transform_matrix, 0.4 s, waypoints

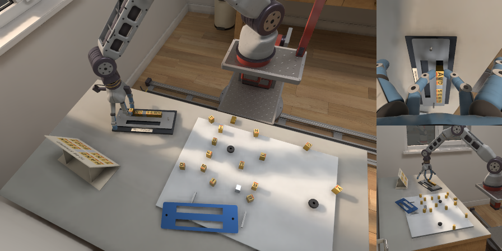R 765 -415 58, -2 -1 -100, -95 -31 2, 126, tips 18 -98 131, 18 104 128, -18 15 150, -18 -14 149. Camera 1184 108 758, -50 -29 -82, -39 92 -8
matrix: 0.314 -0.949 -0.021 0.765 -0.949 -0.314 -0.013 -0.415 0.006 0.024 -1.000 0.058; gripper: 0.126; thumb: 0.018 -0.098 0.131; index: 0.018 0.104 0.128; middle: -0.018 0.015 0.150; ring: -0.018 -0.014 0.149

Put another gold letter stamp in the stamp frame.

matrix: 0.314 -0.949 -0.025 0.765 -0.949 -0.314 -0.014 -0.413 0.005 0.028 -1.000 0.050; index: 0.018 0.104 0.129; middle: -0.018 0.005 0.146; ring: -0.018 -0.003 0.145
